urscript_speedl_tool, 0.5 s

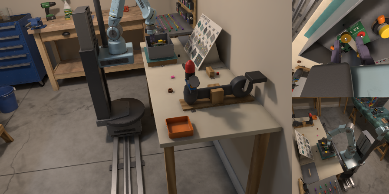R -17 571 1714, 0 100 0, 36 0 93, 33. Base. Camera 1539, -6 52 85, 99 11 0

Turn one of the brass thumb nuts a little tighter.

speedl(in_tool([-0.029, 0.025, -0.022, -0.01, 0.00, -1.23]), a=5)
rq_move(138)
set_base([0.000, 0.000, 0.000])
